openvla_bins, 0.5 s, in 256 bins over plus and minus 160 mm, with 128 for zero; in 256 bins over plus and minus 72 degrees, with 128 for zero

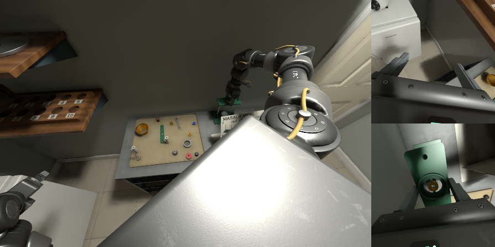R 303 -161 862, 0 60 80, 11 80 -59, 71. L -546 225 422, -61 10 79, 54 -68 50, 110. Base. Head -41 54. Camera 811, 0 -59 -81

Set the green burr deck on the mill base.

133 132 138 128 129 130 140 128 128 128 128 128 128 255 128 128 128 128 128
